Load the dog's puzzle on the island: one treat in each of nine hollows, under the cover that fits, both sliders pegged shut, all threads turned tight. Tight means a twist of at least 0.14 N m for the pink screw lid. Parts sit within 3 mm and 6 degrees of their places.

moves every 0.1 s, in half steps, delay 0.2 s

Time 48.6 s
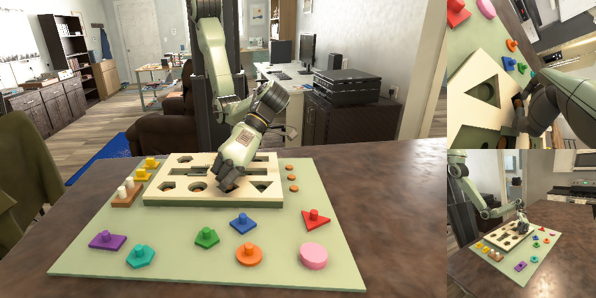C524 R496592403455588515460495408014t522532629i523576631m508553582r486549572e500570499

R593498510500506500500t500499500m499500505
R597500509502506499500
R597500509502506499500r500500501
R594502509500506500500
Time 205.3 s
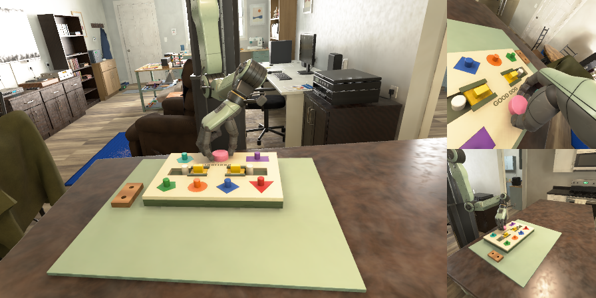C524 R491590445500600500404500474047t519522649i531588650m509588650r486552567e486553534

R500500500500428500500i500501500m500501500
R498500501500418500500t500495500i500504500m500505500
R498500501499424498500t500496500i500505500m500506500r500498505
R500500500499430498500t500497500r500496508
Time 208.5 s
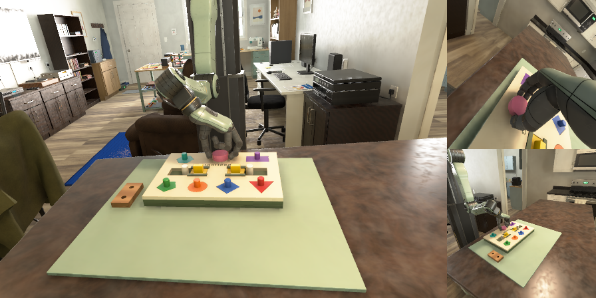C524 R491590444500600500600500492050t519521649i530590650m508590650r486549579e478552523

R500500500500508500500t501505499i500498499
R498500501500514500500t501510499i500496499m499497499r500500497
R497500499500546500500t502513498i499494499m499495498
R497500499500576500500r500500496
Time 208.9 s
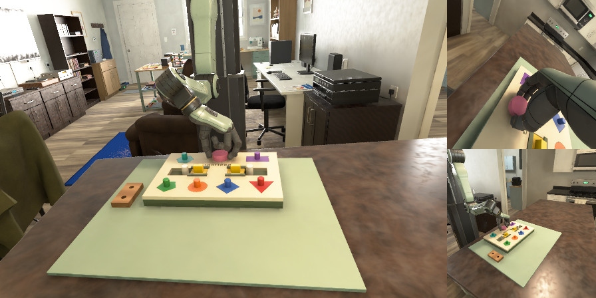C524 R491590444500600500599500486047t519521649i531587650m509587650r486549579e479552525

R498500501498566501500t501512498i499493499m500494498r500500497
R501500502498542501500r500500497
R500500500500530500500r500500497
R500500500500526500500r500501497
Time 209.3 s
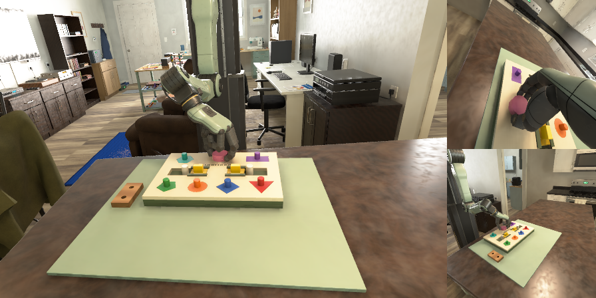C524 R491590444500600500583500444045t519523648i531587650m508587650r486549575e482554538

R500500500498524501500
R501500502498524501500r500501497
R499500503501526502500
R498500501501530502500r500501497
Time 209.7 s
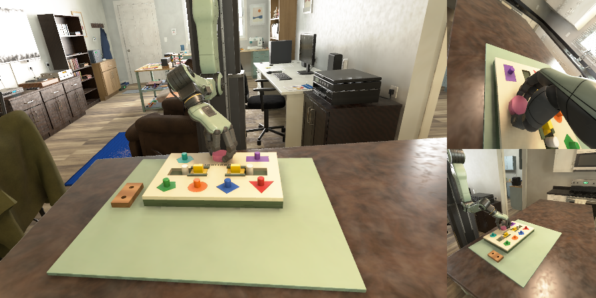C524 R491590444501600500572500430045t519523648i531587650m508587650r486549572e483554543

R500500500500544500500
R499500503498554501500
R499500503498558501500t500512499r500501499
R499500503500558500500
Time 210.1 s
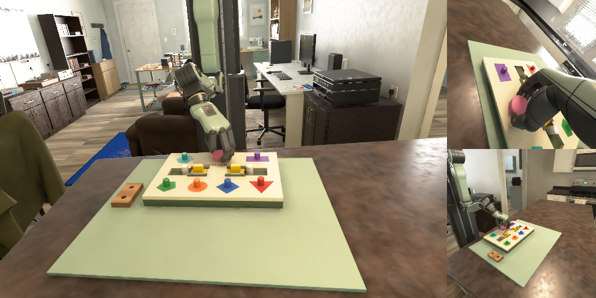C524 R491590444501600500546500411045t519523648i531587650m508587650r486551568e484553552

R499500503500556500500
R498500501499554503500
R499500503499552503500
R501500502500552500500
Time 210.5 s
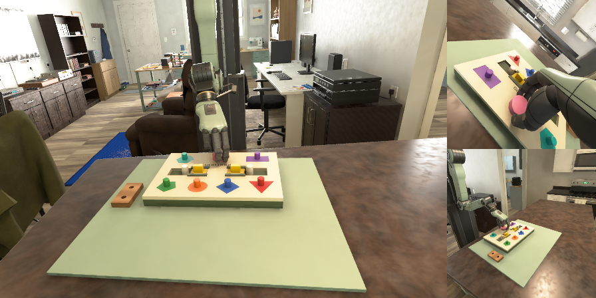C524 R491590444501600500504500400045t518523649i531587650m508587650r486551568e482552558

R501500502500554500500
R499500503501556502500
R499500503501558502500
R501500502500562500500
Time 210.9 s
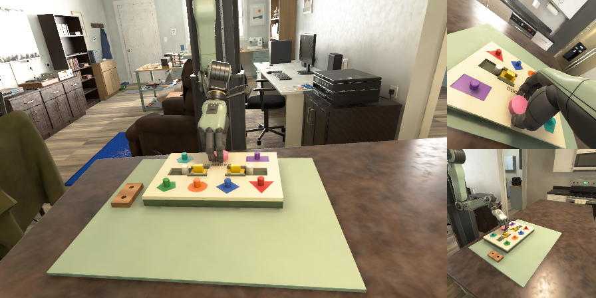C524 R491590444500600500464500407045t518524649i531587650m508587650r486552568e479553556

R501500502500568500500
R501500502500574500500
R501500502502580499500
R501500502503576501500
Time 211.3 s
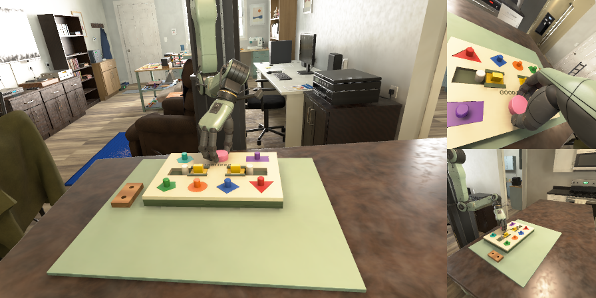C524 R491590444500600499424500435045t519524649i531587650m508587650r486552568e482554544

R501500502501546502500
R501500502501514502500
hold
hold
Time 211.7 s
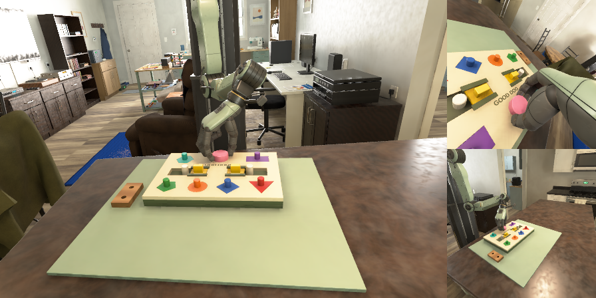C524 R491590444500600499403500474045t518524649i531587650m508587650r486552568e486553534

Rt500507499i499494499m500495499
R501500502502498499500t500502500i500498500m500499500
Rt500499500i500501500m500501500
R501500502500490500500
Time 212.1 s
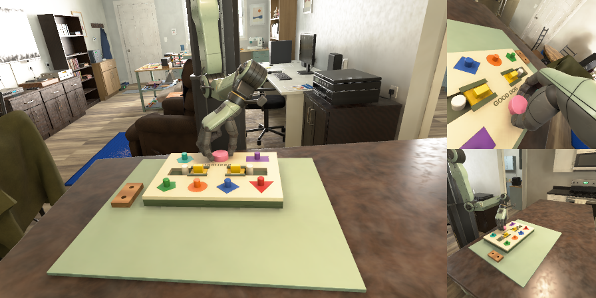C524 R491590445500600500403500474045t519524649i531587650m508587650r486552568e486553534

R500500500500458500500t499499500i500501500m500501500
R500500500500426500500t499499500i500501500m500501500
R498500501500418500500t499496500i500503500m500503500
R498500501499424498500t500495500i500506500m500506500r500498504
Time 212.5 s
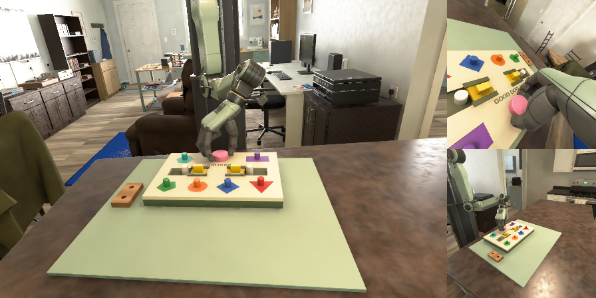C524 R491590445500600501411500454049t519522649i531590650m508589650r486552568e483554541

R499500498497430499500r500499506
R501500497497434499500t501499500i499502500m500502500r500499506
R500498500499440498500r500499507
R498498501499444498500r500499506
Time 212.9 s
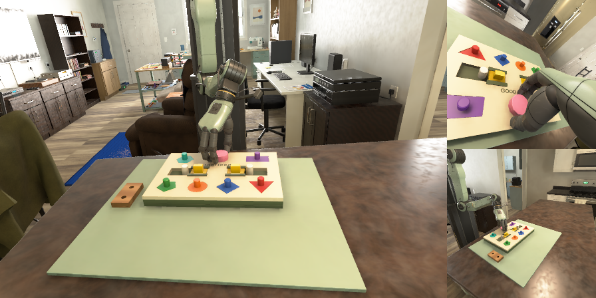C524 R490590445500600501445501417058t519518649i531595650m508594650r486550571e480553552

R499498498497446499500r500499505
R499498498497446499500
R499500498499446498500
R499500498499446498500
